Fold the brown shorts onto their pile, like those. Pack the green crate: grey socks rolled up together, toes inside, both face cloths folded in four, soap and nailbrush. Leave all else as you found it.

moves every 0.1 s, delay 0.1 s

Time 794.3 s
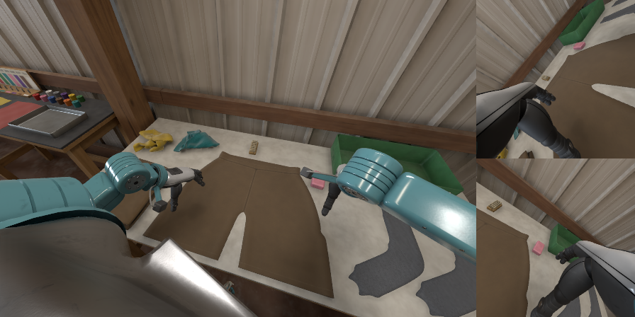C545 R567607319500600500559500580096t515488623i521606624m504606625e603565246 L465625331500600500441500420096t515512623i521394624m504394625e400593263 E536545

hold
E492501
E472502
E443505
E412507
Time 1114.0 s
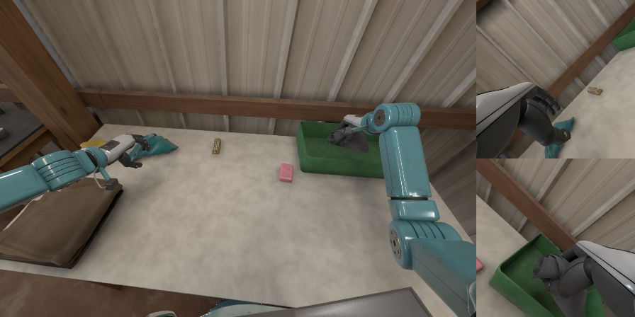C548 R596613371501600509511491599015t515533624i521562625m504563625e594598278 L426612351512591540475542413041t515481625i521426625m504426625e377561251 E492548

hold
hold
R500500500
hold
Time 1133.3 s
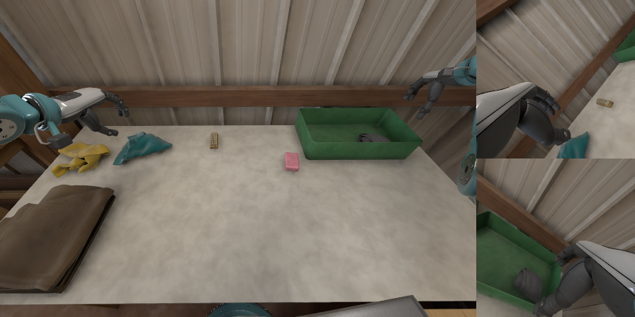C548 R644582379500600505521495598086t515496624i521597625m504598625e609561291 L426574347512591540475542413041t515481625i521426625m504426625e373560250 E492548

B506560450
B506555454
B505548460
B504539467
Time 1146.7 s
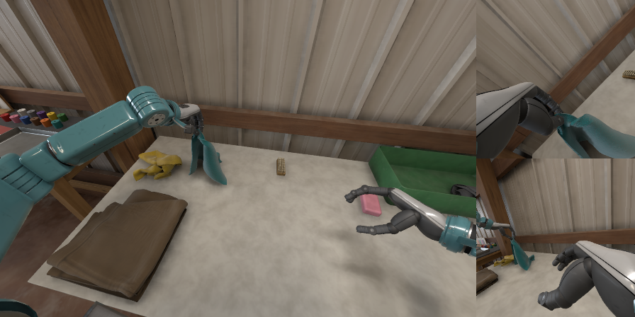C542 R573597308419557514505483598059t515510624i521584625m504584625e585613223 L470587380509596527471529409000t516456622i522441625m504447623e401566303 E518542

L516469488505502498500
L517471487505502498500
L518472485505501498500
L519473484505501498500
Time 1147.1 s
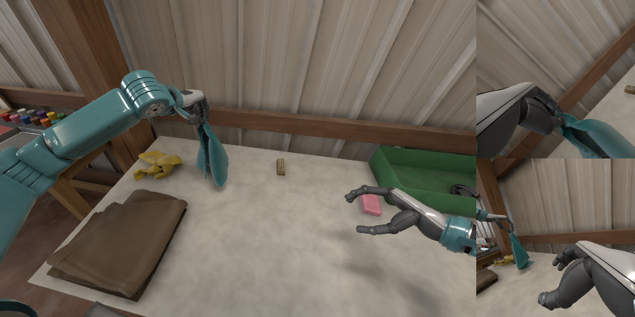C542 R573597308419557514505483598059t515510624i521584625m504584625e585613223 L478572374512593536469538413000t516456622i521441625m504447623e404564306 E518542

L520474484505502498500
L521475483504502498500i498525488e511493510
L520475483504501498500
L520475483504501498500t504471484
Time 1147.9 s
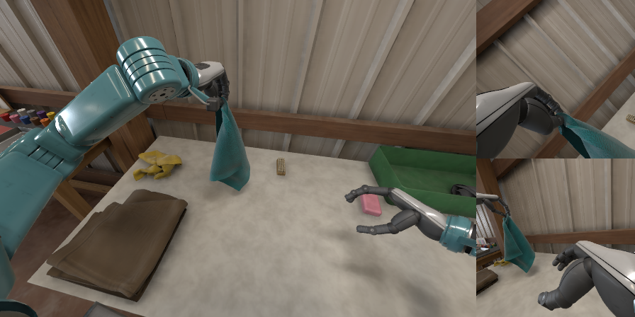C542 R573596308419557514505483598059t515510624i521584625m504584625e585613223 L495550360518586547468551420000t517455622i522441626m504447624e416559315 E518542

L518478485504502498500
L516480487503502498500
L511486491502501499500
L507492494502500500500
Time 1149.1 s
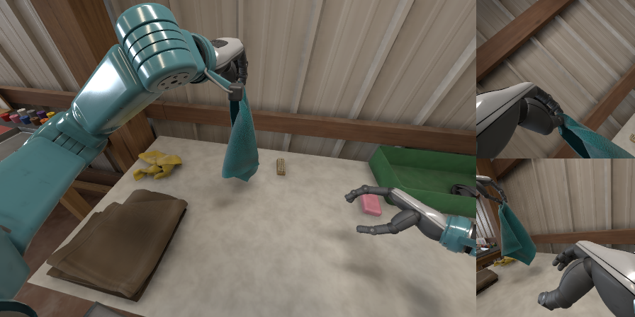C542 R573596308419557514505483598059t515510624i521584625m504584625e585613223 L504540353521582553468557424000t517455622i522441626m504447624e425555318 E518542

hold
hold
hold
hold
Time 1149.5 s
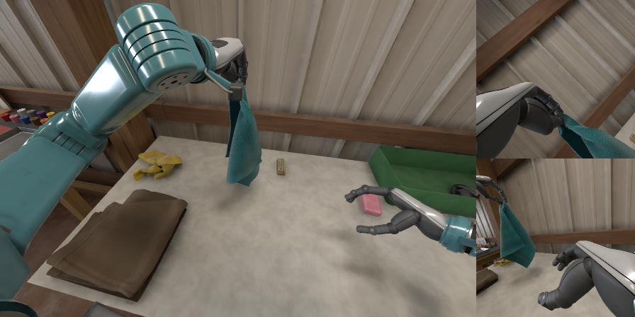C542 R573596308419557514505483598059t515510624i521584625m504584625e585613223 L504540353521582553468557424000t517455622i522441626m504447624e425555318 E518542

hold
hold
hold
hold
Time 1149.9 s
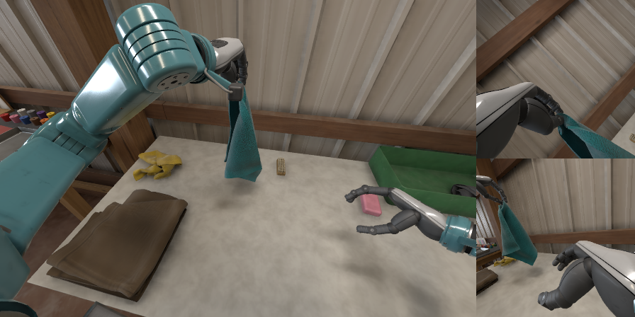C542 R573596308419557514505483598059t515510624i521584625m504584625e585613223 L504540353521582553468557424000t517455622i522441626m504447624e425555318 E518542

hold
hold
hold
hold
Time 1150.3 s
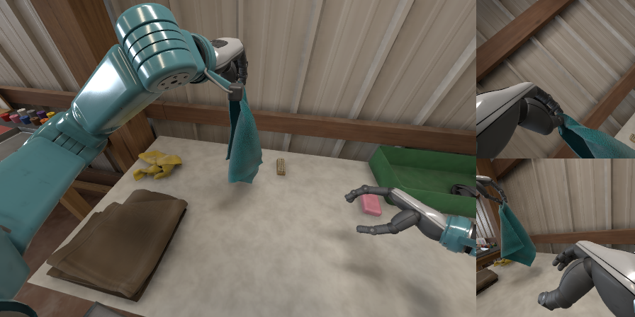C542 R573596308419557514505483598059t515510624i521584625m504584625e585613223 L504540353521582553468557424000t517455622i522441626m504447624e425555318 E518542

hold
hold
hold
hold
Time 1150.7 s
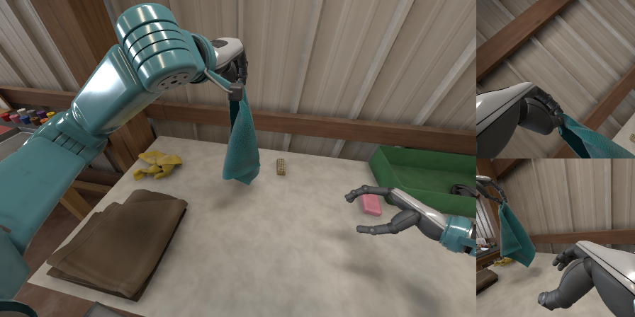C542 R573596308419557514505483598059t515510624i521584625m504584625e585613223 L504540353521582553468557424000t517455622i522441626m504447624e425555318 E518542

hold
hold
hold
hold
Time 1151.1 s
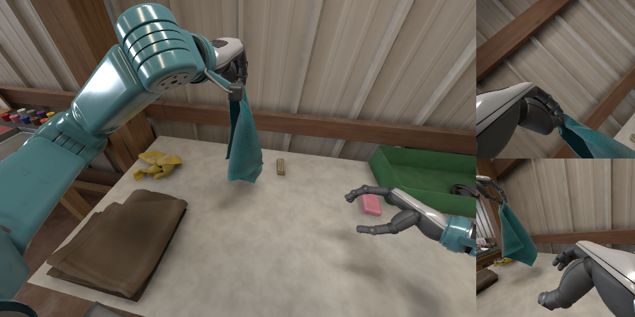C542 R573596308419557514505483598059t515510624i521584625m504584625e585613223 L504540353521582553468557424000t517455622i522441626m504447624e425555318 E518542

hold
hold
hold
hold
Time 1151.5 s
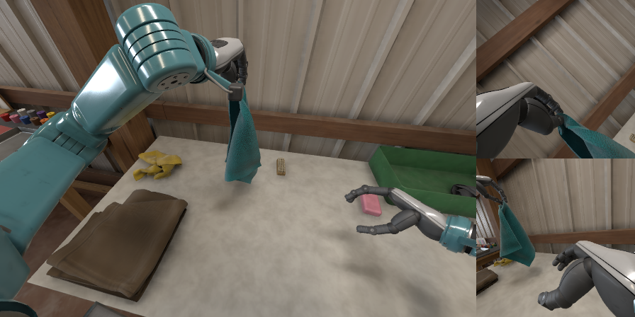C542 R573596308419557514505483598059t515510624i521584625m504584625e585613223 L504540353521582553468557424000t517455622i522441626m504447624e425555318 E518542

hold
hold
hold
hold
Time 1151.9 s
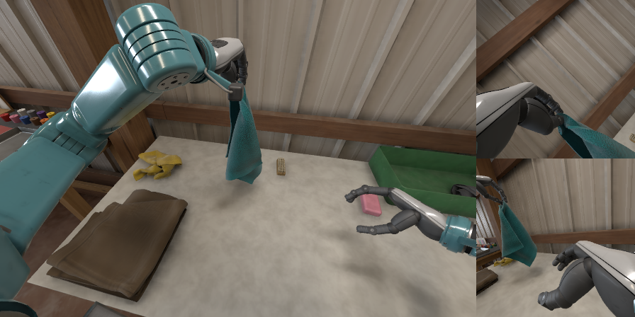C542 R573596308419557514505483598059t515510624i521584625m504584625e585613223 L504540353521582553468557424000t517455622i522441626m504447624e425555318 E518542

hold
hold
hold
hold
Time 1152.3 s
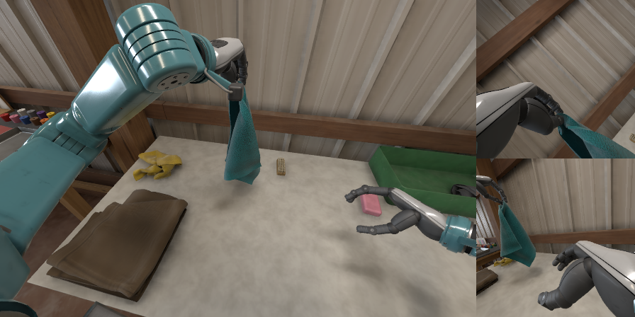C542 R573596308419557514505483598059t515510624i521584625m504584625e585613223 L504540353521582553468557424000t517455622i522441626m504447624e425555318 E518542

hold
hold
hold
hold
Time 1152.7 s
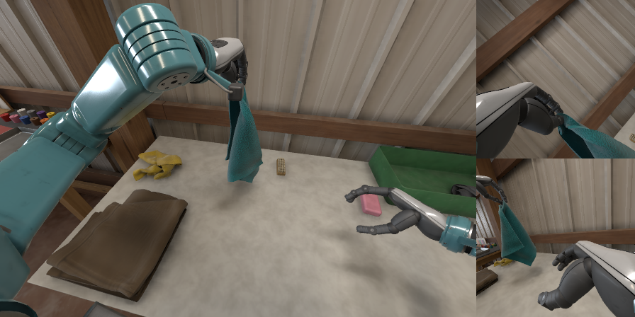C542 R573596308419557514505483598059t515510624i521584625m504584625e585613223 L504540353521582553468557424000t517455622i522441626m504447624e425555318 E518542

hold
hold
hold
hold
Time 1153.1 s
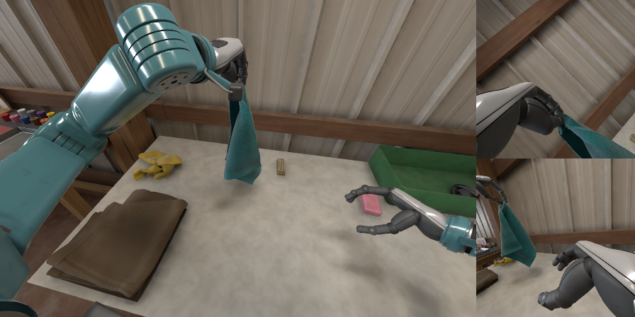C542 R573596308419557514505483598059t515510624i521584625m504584625e585613223 L504540353521582553468557424000t517455622i522441626m504447624e425555318 E518542

hold
hold
hold
hold
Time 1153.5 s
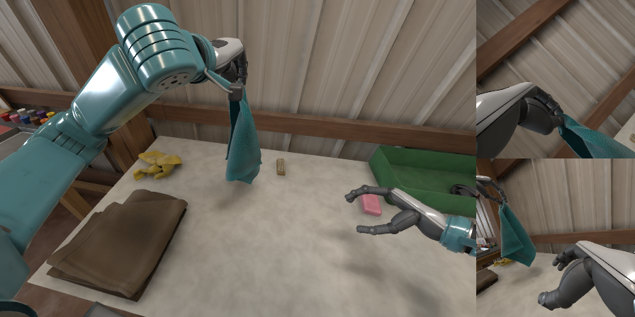C542 R573596308419557514505483598059t515510624i521584625m504584625e585613223 L504540353521582553468557424000t517455622i522441626m504447624e425555318 E518542

hold
hold
hold
hold
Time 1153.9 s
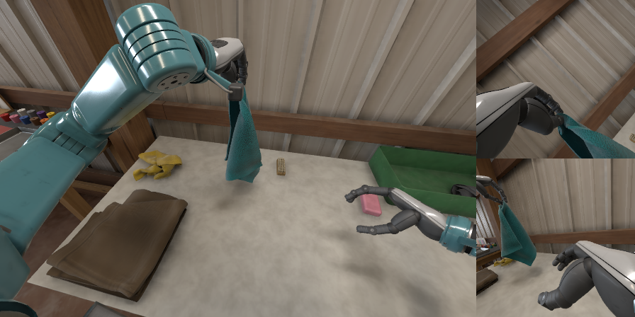C542 R573596308419557514505483598059t515510624i521584625m504584625e585613223 L504540353521582553468557424000t517455622i522441626m504447624e425555318 E518542

hold
hold
hold
hold
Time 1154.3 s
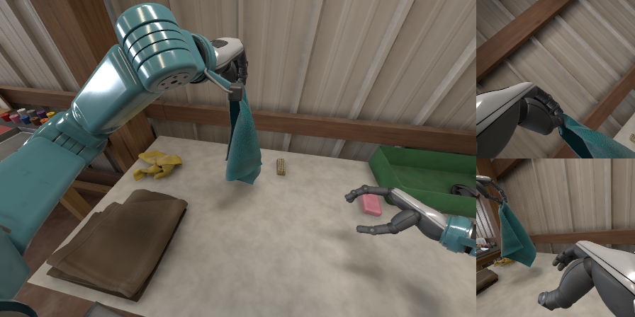C542 R573596308419557514505483598059t515510624i521584625m504584625e585613223 L504540353521582553468557424000t517455622i522441626m504447624e425555318 E518542

hold
hold
hold
hold
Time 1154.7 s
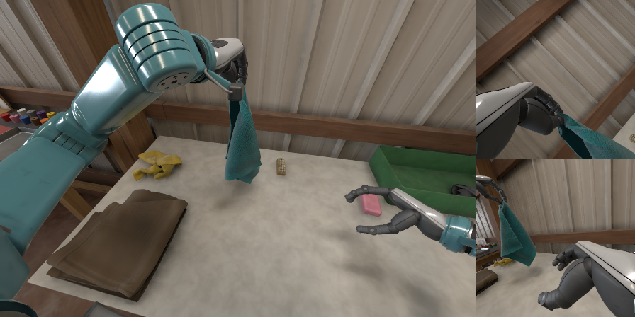C542 R573596308419557514505483598059t515510624i521584625m504584625e585613223 L504540353521582553468557424000t517455622i522441626m504447624e425555318 E518542

hold
hold
hold
hold
